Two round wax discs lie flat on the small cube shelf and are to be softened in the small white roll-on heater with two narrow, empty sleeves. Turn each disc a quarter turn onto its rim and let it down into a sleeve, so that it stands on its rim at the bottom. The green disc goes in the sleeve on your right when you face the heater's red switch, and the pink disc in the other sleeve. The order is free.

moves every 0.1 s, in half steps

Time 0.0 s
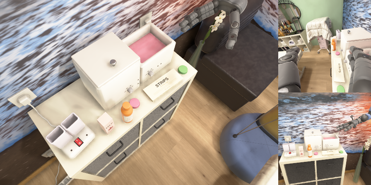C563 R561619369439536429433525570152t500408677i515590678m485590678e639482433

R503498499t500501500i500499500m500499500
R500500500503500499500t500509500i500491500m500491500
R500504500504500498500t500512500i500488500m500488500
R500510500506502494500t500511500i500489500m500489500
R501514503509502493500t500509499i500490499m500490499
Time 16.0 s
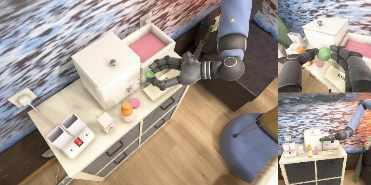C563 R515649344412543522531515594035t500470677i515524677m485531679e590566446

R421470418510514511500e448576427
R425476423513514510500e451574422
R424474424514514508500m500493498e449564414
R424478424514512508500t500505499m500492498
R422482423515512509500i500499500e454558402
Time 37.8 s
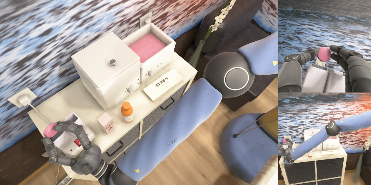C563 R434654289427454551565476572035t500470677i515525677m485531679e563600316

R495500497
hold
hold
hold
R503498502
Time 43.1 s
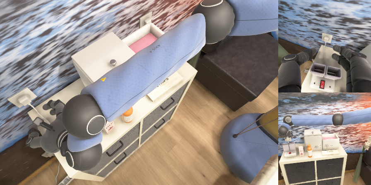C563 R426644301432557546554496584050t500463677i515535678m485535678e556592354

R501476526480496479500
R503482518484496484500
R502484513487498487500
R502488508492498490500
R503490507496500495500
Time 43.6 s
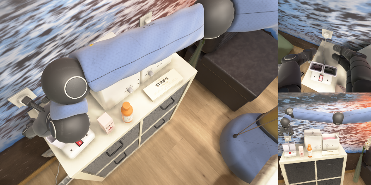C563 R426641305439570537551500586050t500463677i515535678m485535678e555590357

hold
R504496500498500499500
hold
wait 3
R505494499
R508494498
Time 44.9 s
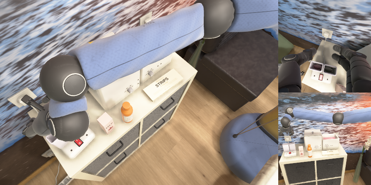C563 R426641305439571536551500586050t500463677i515535678m485535678e555590358

hold
hold
hold
hold
hold
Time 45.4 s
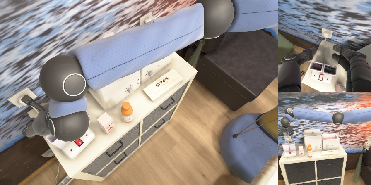C563 R426641305439571536551500586050t500463677i515535678m485535678e555590357

done
